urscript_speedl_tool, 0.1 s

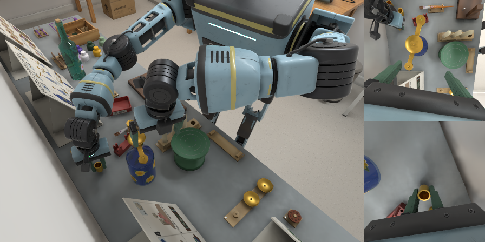R -283 748 449, 0 100 1, -92 1 -39, 26. L -58 508 404, -12 98 13, 90 5 43, 110. Base. Camera 776, 2 74 67, 100 -2 0

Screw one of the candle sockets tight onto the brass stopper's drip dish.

speedl(in_tool([0.018, -0.034, -0.174, 0.00, 0.00, 0.00]), a=5) # right
rq_move(255) # right
speedl(in_tool([-0.149, 0.107, 0.003, 0.30, 0.81, -0.44]), a=5) # left
rq_move(1) # left
set_base([0.000, 0.000, 0.00])
